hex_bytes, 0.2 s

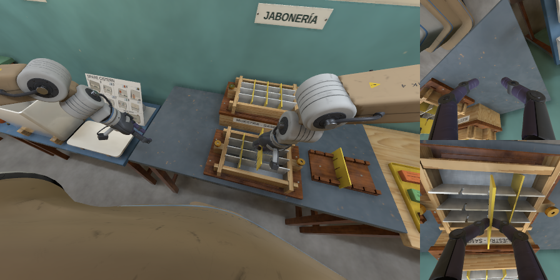R 198 465 260, 2 95 30, -97 -6 24, 0, tips 0 -6 145, 0 7 146. L -265 473 329, 27 94 22, -64 0 77, 40, tips 0 29 146, 0 -28 147. Base. Head 15 57. Camera 604, 0 84 54, 100 0 0

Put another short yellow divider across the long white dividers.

8267F6872800800800FFF800800800800800800800800800800800800AE2800800800800800800800800800800800
